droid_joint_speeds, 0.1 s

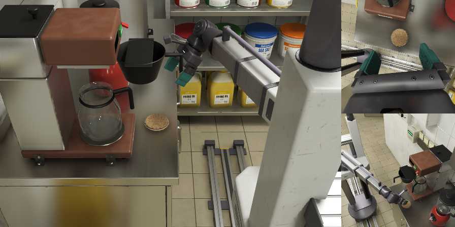R joints -22 125 135 37 -90 -90, 622 348 204, -22 56 -80, 93 37 0, 94. Torso joints 780. Camera -486 386 930, 77 -1 -63, -2 -100 0

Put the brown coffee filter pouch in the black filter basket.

[0.00, 0.000, 0.000, 0.00, 0.00, 0.00, 0.00, -0.102]
